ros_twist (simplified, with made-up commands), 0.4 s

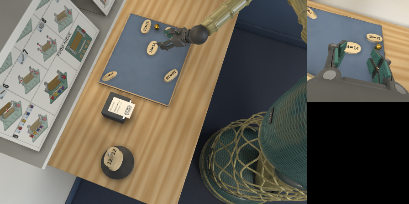R 707 -352 110, 70 -11 -70, -16 -99 0, 68. Base. Camera 527 401 1369, 10 -31 -95, -95 -30 0

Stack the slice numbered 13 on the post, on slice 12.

twist: {linear: {x: -0.014, y: -0.200, z: -0.054}, angular: {x: 0.00, y: -0.02, z: -0.58}}
gripper: {position: 0.068}
cmd_vel: {linear: {x: 0.000, y: 0.000}, angular: {z: 0.000}}
